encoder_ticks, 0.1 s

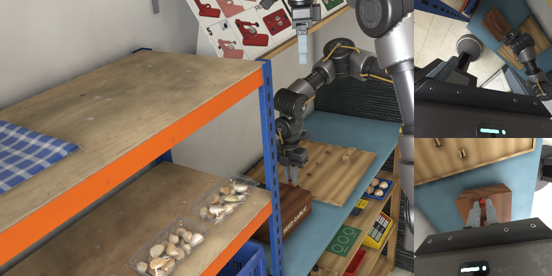R joints 102 24 -116 98 -67 8 81, 534 -197 964, 0 0 -100, -99 12 0, 13. L joints 165 -14 -141 65 -8 94 -127, 426 -43 1463, 0 0 -100, 34 -94 0, 110. Torso joints 788. Base. Camera 53 1015 1811, 49 -75 -45, -86 -49 -12
3207,2318,725,3167,1281,2138,2965,13,3922,1891,446,2789,1955,3122,603,110,788,0,0,2048

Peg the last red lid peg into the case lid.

3190,2315,720,3156,1290,2125,2959,0,3920,1890,445,2786,1955,3123,602,110,788,0,0,2048
